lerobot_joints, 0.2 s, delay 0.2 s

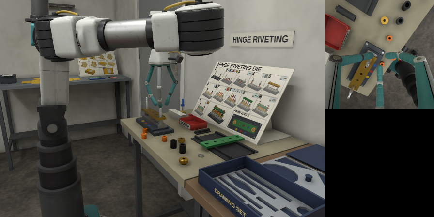R joints 99 51 -84 125 -84 95 72, 387 -131 133, 2 1 -100, -100 -4 -2, 31, tips 0 -23 198, 19 11 199, -18 11 199. Torso joints 281. Base. Camera 28 -931 356, 40 88 -27, 91 -42 0
{"j1.pos": 98.8, "j2.pos": 50.6, "j3.pos": -84.2, "j4.pos": 124.6, "j5.pos": -84.4, "j6.pos": 95.2, "j7.pos": 71.9, "grip.pos": 18, "thumb_x.pos": 0.0, "thumb_y.pos": -23.3, "thumb_z.pos": 198.5, "index_x.pos": 18.6, "index_y.pos": 10.7, "index_z.pos": 198.6, "middle_x.pos": -18.1, "middle_y.pos": 10.6, "middle_z.pos": 198.6, "t1.pos": 280.7, "forward.pos": 0.0, "left.pos": 0.0, "turn_left.pos": 0.0}

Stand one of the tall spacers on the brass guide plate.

{"j1.pos": 93.3, "j2.pos": 68.0, "j3.pos": -85.0, "j4.pos": 126.6, "j5.pos": -89.7, "j6.pos": 92.7, "j7.pos": 56.1, "grip.pos": 19, "thumb_x.pos": 0.0, "thumb_y.pos": -23.0, "thumb_z.pos": 199.4, "index_x.pos": 20.1, "index_y.pos": 12.1, "index_z.pos": 199.2, "middle_x.pos": -19.8, "middle_y.pos": 11.9, "middle_z.pos": 199.3, "t1.pos": 280.8, "forward.pos": 0.0, "left.pos": 0.2, "turn_left.pos": 0.0}
